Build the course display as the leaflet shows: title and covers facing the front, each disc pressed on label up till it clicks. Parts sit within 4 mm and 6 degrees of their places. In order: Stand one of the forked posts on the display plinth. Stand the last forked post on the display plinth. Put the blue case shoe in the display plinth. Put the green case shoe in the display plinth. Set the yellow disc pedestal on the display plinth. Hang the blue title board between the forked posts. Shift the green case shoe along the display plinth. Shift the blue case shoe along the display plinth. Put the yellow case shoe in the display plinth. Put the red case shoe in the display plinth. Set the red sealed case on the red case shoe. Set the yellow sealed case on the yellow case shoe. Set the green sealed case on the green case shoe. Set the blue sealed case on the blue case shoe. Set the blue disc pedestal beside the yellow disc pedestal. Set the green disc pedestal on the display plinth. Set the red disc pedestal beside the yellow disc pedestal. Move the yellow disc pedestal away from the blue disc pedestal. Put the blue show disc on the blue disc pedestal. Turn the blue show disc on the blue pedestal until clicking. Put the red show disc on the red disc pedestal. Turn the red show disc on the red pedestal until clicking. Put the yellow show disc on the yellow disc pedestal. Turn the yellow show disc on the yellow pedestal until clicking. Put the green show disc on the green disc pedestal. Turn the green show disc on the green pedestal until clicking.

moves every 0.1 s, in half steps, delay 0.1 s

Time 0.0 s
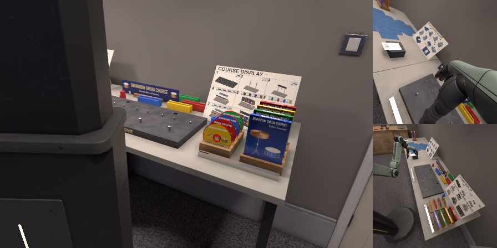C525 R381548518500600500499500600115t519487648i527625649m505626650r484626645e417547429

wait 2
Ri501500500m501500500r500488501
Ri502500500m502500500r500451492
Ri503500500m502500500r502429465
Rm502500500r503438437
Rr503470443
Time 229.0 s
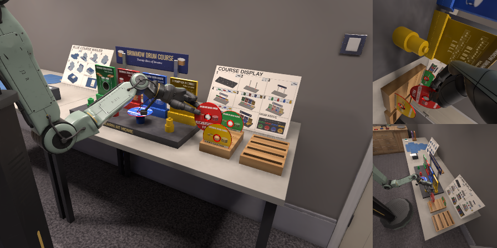C525 R511587475588527461533523591000t519546648i530562650m508562649r487550569e404586403

R385478533463476497500r500502499
R383480534462476498500
R383484534459474497500
R383486534456472496500
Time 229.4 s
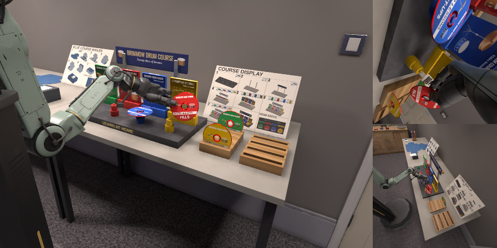C525 R486582483595515473517549586000t519546648i530562650m508562649r487552568e398587400

R383492534450468497500
R383496534447464496500
R383502534447464496500
R384506536448466497500
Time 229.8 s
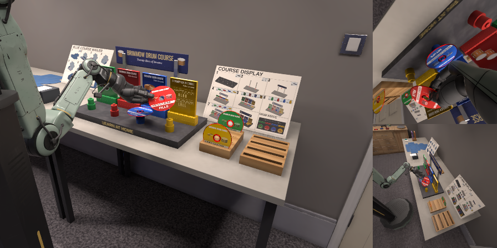C525 R460581491600505496498578563000t519546648i530562650m508562649r487552568e394587401

R388508539453470498500
R388510543456472496500
R389512545458472495500
R389514545461474496500
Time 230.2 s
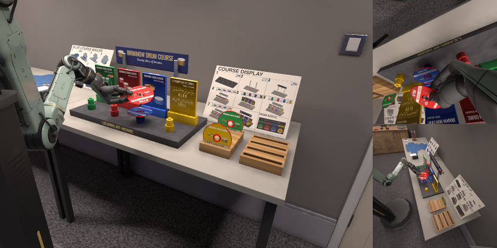C525 R435583501598504518490594532000t519546648i530562650m508562649r487552568e390586408

R390518544462476498500
R395524544463478497500
R409532537471480498500
R427538529478484499500
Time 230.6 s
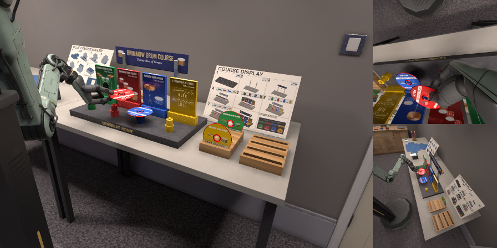C525 R413589511594508533490599504000t519546648i530562650m508562649r487552568e383583418

R454540519485490500500
R476536511491494500500
R493526503
R498516501
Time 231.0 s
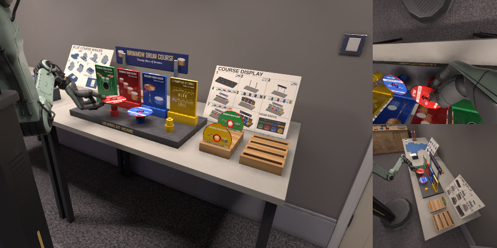C525 R406596514592510537491599496000t519546648i530562650m508562649r487552568e381582420

R500508500
hold
hold
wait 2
R500500500499500503500
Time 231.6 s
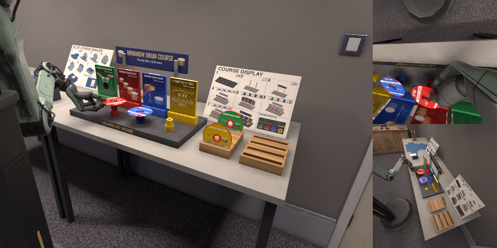C525 R406597514592510537490599496000t519546648i530562650m508562649r487552568e381582420

R500502500497500503500
R500508500
R500514500
R500518500
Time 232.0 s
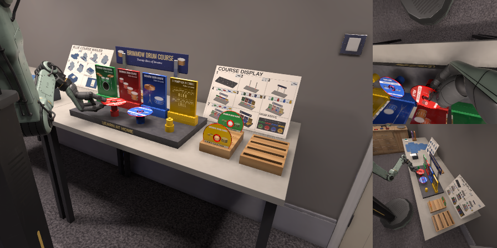C525 R406599514592512537489599495000t519546648i530562650m508562649r487552568e382582420

R500516500
R500508500
Rt500510497i499495498
hold
